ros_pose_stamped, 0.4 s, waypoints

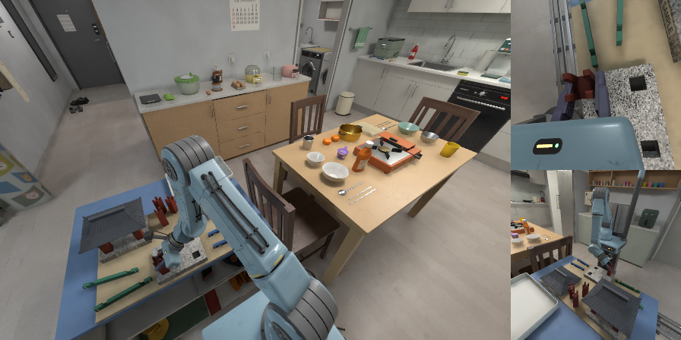R 469 289 108, 1 80 -60, 100 -2 0, 27. Base. Camera 13 141 809, 66 -39 -65, -51 -86 0
pose: {position: {x: 0.4686, y: 0.2889, z: 0.1083}, orientation: {x: -0.638, y: -0.627, z: -0.317, w: 0.315}}
gripper: {position: 0.0270}
base: {forward: 0.0000, left: 0.0000, turn_left: 0.000}

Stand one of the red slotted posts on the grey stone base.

pose: {position: {x: 0.4686, y: 0.2890, z: 0.0987}, orientation: {x: -0.638, y: -0.627, z: -0.317, w: 0.315}}
gripper: {position: 0.0010}
base: {forward: 0.0000, left: 0.0002, turn_left: 0.000}
